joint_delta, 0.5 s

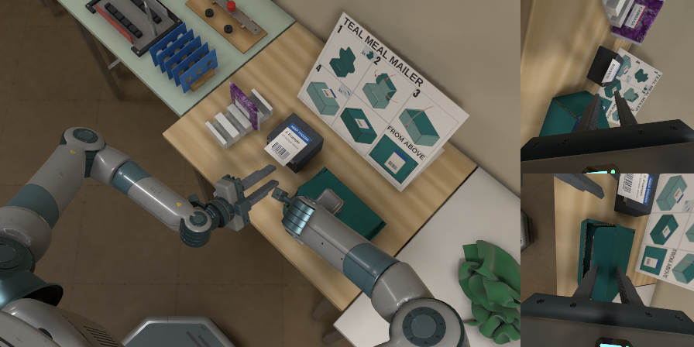R joints 102 15 -123 105 -115 60 12, 651 -39 159, 42 -1 -91, 91 -2 42, 43. L joints 43 38 -82 122 -20 -81 31, 636 143 125, 93 -2 -37, 32 56 76, 34. Torso joints 846. Base. Camera 291 -187 1333, 25 27 -93, 71 -70 -1

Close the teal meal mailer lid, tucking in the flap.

R495498497501483502511502 L500500500499501500500500 B500500500
